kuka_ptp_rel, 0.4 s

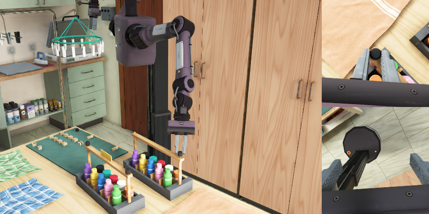R joints 46 142 12 140 -82 73 133, 222 -282 566, 12 6 -99, 2 -100 -6, 110. L joints 52 119 -118 82 2 -1 -49, 117 827 199, 30 57 -77, 88 -47 0, 18. Torso joints 925. Base. Camera 636 1920 827, -35 -87 -34, -93 37 0

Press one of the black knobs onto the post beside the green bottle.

L: PTP_REL {A1 0.42, A2 -0.84, A3 -1.35, A4 -0.55, A5 0.94, A6 -0.30, A7 0.34}
L: GRIP(0.2)
